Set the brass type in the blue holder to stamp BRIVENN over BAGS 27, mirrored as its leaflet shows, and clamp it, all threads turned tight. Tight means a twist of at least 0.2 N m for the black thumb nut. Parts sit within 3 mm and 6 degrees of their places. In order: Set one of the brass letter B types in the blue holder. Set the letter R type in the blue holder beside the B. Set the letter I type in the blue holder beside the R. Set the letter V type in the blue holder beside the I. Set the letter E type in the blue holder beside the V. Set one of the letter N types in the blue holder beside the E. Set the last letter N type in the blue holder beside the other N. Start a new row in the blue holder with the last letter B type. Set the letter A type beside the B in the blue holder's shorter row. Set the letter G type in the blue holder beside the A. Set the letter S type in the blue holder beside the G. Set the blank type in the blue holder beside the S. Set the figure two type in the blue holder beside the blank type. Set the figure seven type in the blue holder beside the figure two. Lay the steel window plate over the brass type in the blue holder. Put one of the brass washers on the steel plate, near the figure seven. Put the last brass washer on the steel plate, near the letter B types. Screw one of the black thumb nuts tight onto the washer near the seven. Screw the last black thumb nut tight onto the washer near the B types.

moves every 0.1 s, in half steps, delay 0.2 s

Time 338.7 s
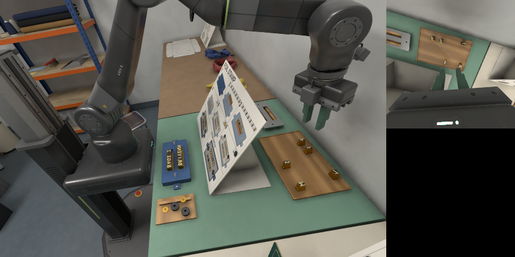C538 R570587345509599504541500409026e480495373

R566614481500532496500
R561608482500530496500
R555596484500528496500
R539570489500520496500
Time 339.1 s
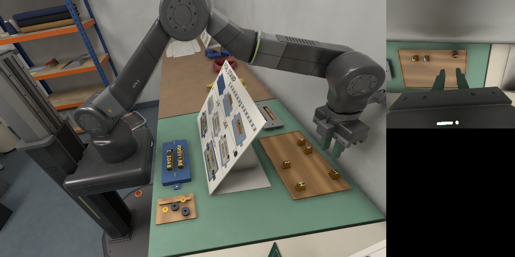C538 R585611341511599502517500402026e496513370

R523544494500512496500
R510520499
hold
hold
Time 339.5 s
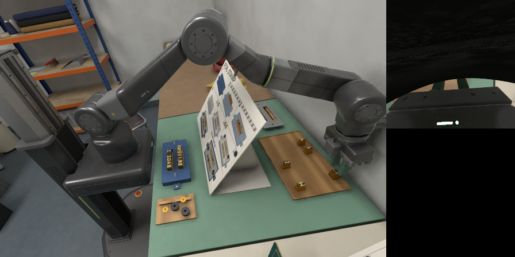C538 R593624338513599501504500400026e505527368

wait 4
R496496502
hold
hold
hold
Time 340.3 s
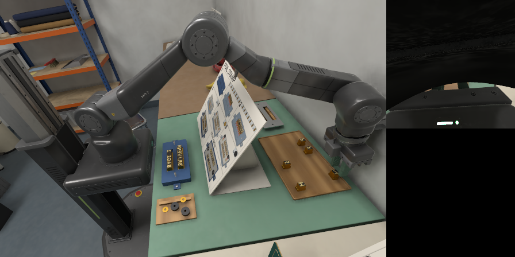C538 R593624339514599501504500400026e505527368

R500506502
R500514502
R498520502
R498520502
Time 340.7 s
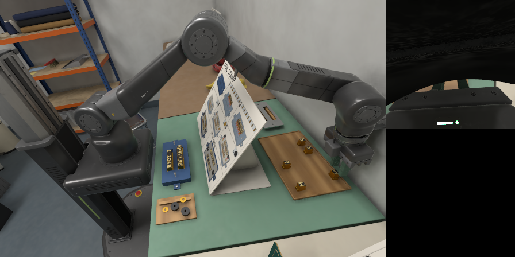C538 R593625339514599501504500400026e506528368

R498514502
R498506502
hold
hold
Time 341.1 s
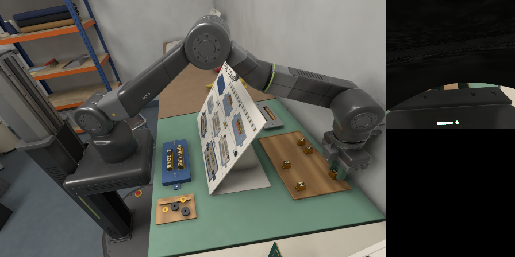C538 R593629339514599501504500400026e507530368

R498498500500500500474
hold
hold
hold
hold
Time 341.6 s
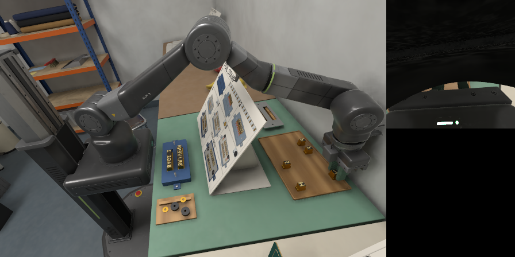C538 R593629339514599501504500400026e507530368

hold
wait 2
R498482502
R496462502
R488430505498498500500
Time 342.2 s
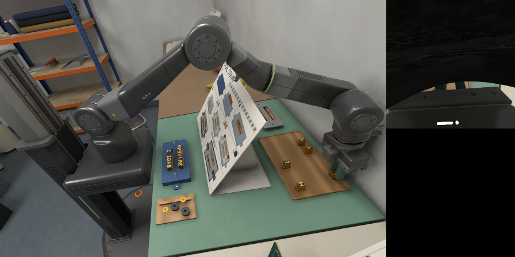C538 R593629339514599501504500400017e507530368

R473406510498496500500
R455390517500488500500
R438386522500482500500
R432388525500474500500
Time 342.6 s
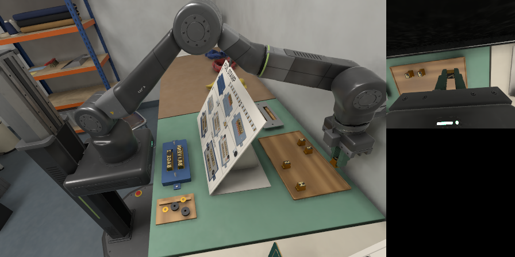C538 R589613340514599501507500400017e502521369

R426390527500468502500
R424392527500468502500
R420394528500468502500
R418398530500466502500
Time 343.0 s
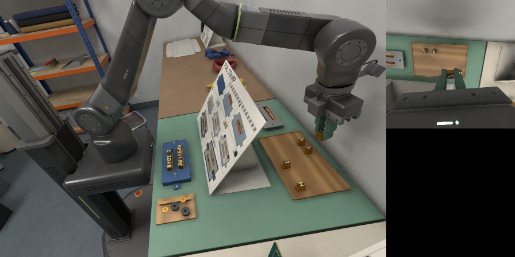C538 R574589345514599503527499404017e486501372

R414400532502466502500
R408406532502466502500
R401414533500466500500
R393430537500466500500
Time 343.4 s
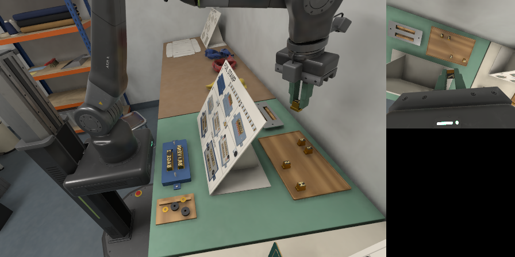C538 R556567352512599507550500413017e467485376

R385450540500466502500
R381488542500466502500
R381524540500466502500
R387554538500466502500
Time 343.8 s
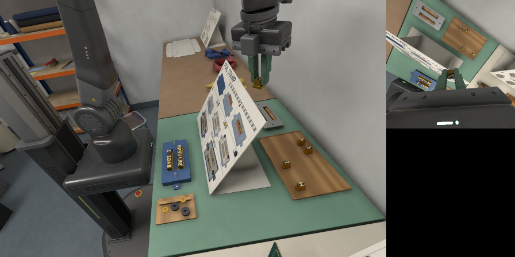C538 R533554359511599509570499429017e444475380

R395572535500466502500
R401582533500466500500
R406588531500468500500
R410592530500468502500
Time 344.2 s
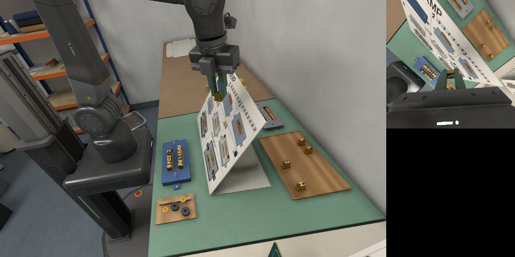C538 R509567367507599511586500449017e425471383

R414596528500466502500
R416596528500466500500
R416596528500468500500
R416596528500468500500
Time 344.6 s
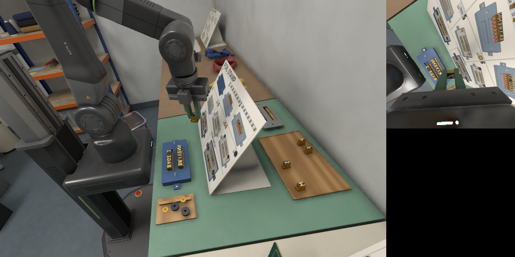C538 R489588374504599513596500472017e419470384

R416594528500468500500
R420586526502470500500
R426576523502474500500
R447552516500482500500
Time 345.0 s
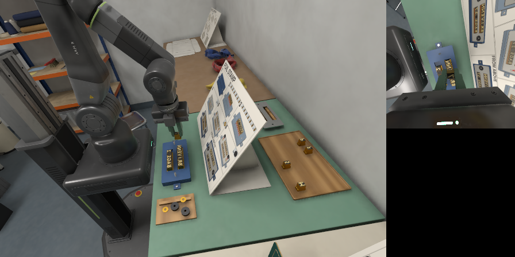C538 R471609380501599513600500496017e425471385

R465530510500488500500
R484512505
R494504502
hold
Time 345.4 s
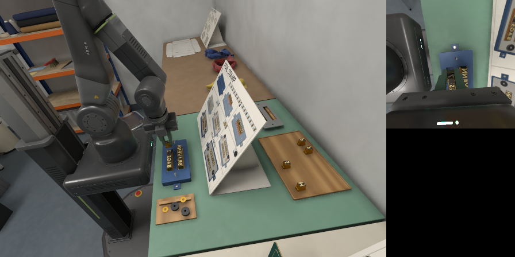C538 R461620383499599514600500509017e436473388

hold
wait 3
R502500500
hold
hold
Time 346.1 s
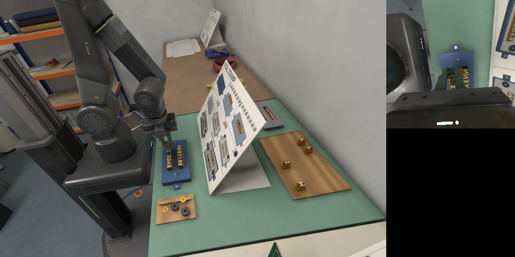C538 R461620383499599514600500509017e437473388

hold
R500508498
R500518498
R500522498
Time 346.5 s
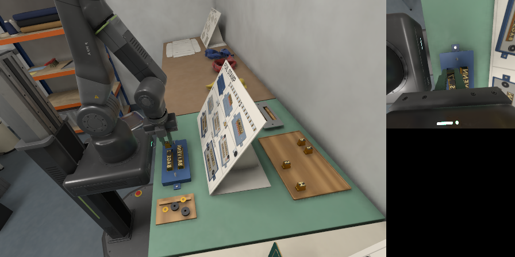C538 R461620383499599514600500509017e437473388

R500520498
R500516498
R500514500
R500512498
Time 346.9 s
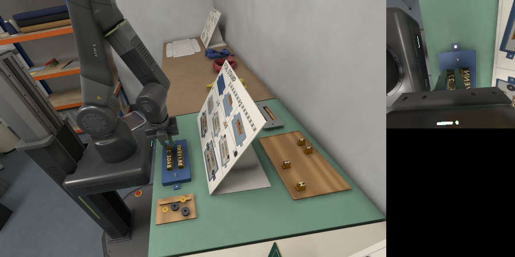C538 R461625383499599514600500509017e447476388

R502512496
hold
R500502498498500500500
hold
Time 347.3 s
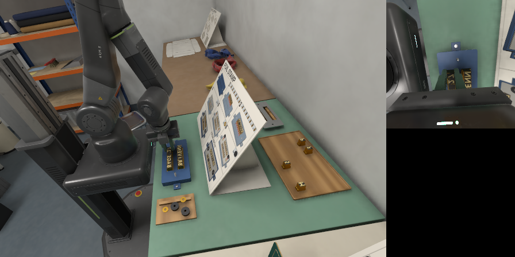C538 R461628383499599514600500509017e452478388

hold
R500500498500500500510
R500500498500500500507
hold
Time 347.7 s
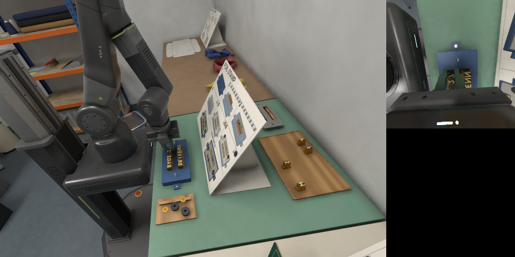C538 R461628383498599514600500509017e452478388

hold
R500498500
R500482502
R502460502500500500540
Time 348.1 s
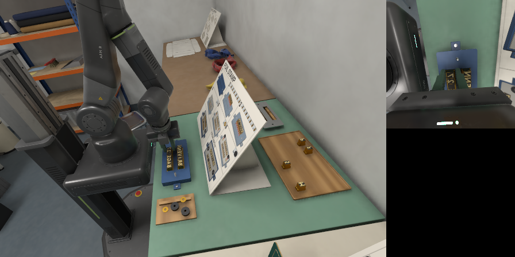C538 R461628382498599514600500509024e452478388

R515428509500500500540
R533402514500500500540
R553388522498500500540
R566384527498500500540
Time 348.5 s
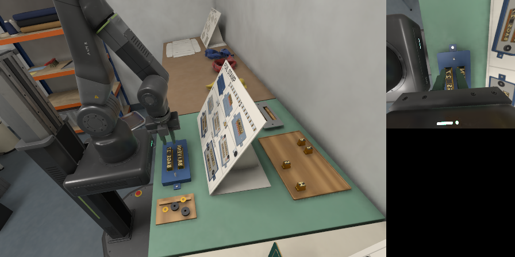C538 R464616384498599514600500509024e436473388

R576386531498500500540
R580388532498500500540
R582390534498500500500
R586392534496500500500
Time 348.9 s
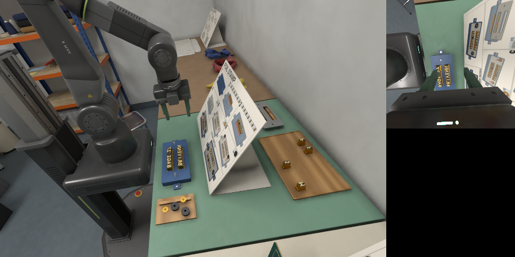C538 R478591389499599512600500509064e412470385

R592400536
R597408541498498500500
R605418543
R613430546498500500500
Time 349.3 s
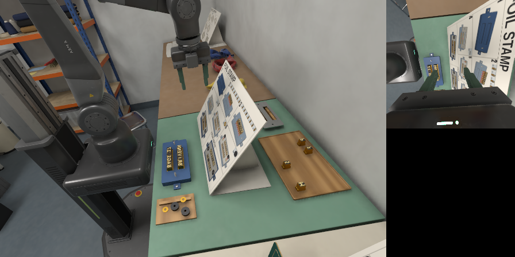C538 R497568397499600509600500509072e413470385

R623450551
R629470553498500500500
R631494553498500500500
R629516553498500500500
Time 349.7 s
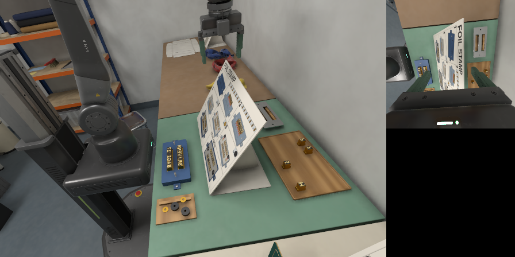C538 R522554407499600507600500509102e430472391

R623544551498500498500
R611568546498500498500
R588596534498500498500
R560620524498500498500
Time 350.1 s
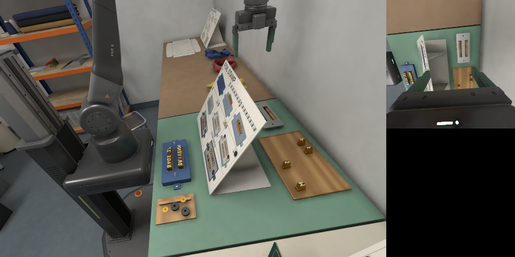C538 R552562419499600505600501509102e462484402

R535634514498500498500
R520642507498500498500
R514644505498500498500
R516642505498498498500
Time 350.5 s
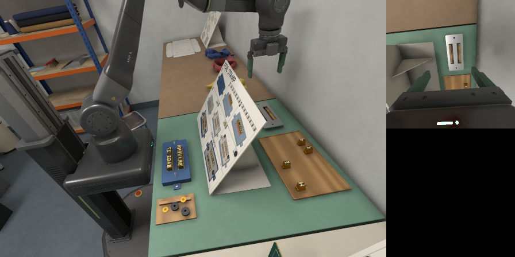C538 R561585423499600503600501509102e474493407

R518632507498498498500
R516618505498500500500
R512586503498500500500
R508552503
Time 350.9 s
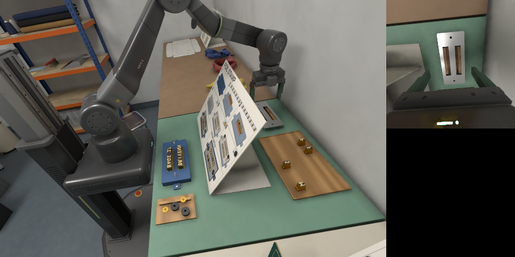C538 R565615424500600501600500509102e486504412

R502522502
hold
hold
R500498498
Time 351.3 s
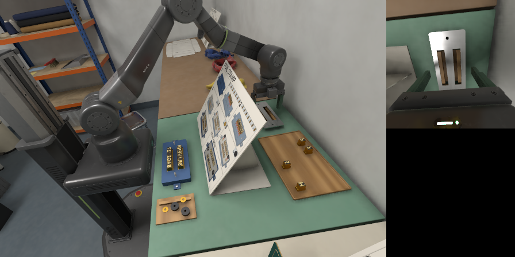C538 R566625425500600500600500509102e492512414

hold
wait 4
R496498498
R496496498
hold
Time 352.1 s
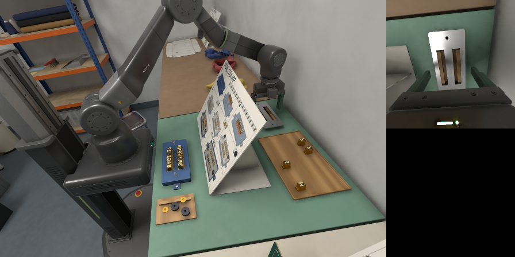C538 R566625425500600500600500509102e492512414

hold
hold
R496508500
R496516500
R498520500
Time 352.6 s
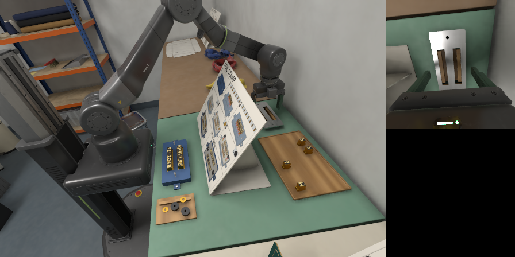C538 R566625425500600500600500509102e492512414

R498520500
R498514500
R498508498
R498502498
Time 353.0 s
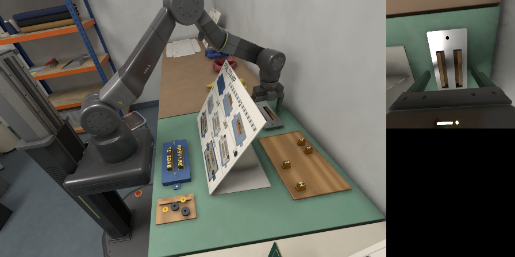C538 R566629425500600500600500509102e493514415

hold
R498498500500500500460
R498498500500500500460
R498498498500500500460
hold
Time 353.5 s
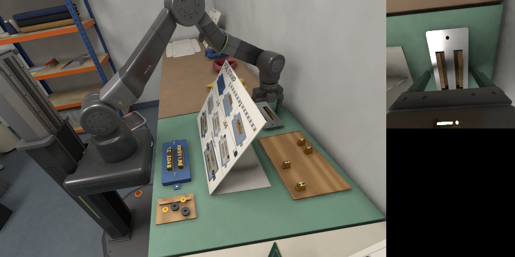C538 R566630425500600500600500509102e493515415

R498498498500500500460
R498498500500500498490
R498498500500500500490
R498498500500500500490
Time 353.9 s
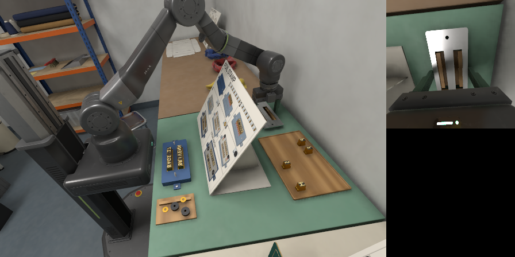C538 R566630425500600500600500509084e493514415

hold
hold
hold
hold
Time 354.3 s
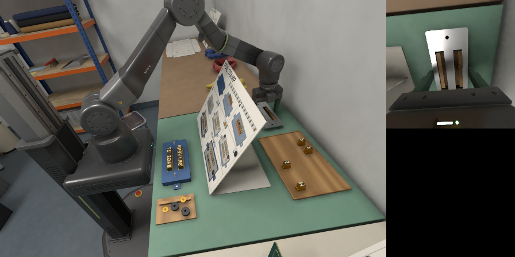C538 R566630425500600500600500509084e493514415

hold
R500488500
R500474500
R498450498
R496428498
R494404496
R490392495
